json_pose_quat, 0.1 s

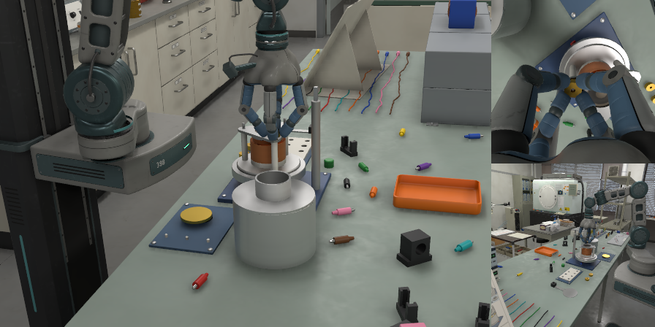R 447 -23 149, -1 0 -100, -28 96 0, 18, tips 0 -19 156, 19 0 156, 0 18 156, -19 0 156. Base. Camera 904 -1099 567, -40 83 -39, 91 42 -4
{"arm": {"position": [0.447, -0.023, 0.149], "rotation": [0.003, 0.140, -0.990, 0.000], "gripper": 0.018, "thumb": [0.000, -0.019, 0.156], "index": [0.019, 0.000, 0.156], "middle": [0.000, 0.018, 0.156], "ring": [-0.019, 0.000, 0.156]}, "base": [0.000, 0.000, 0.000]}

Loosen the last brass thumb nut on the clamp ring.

{"arm": {"position": [0.447, -0.024, 0.152], "rotation": [-0.002, 0.387, -0.922, 0.002], "gripper": 0.003, "thumb": [0.000, -0.001, 0.146], "index": [-0.008, -0.001, 0.138], "middle": [0.000, -0.009, 0.138], "ring": [0.009, -0.001, 0.137]}}
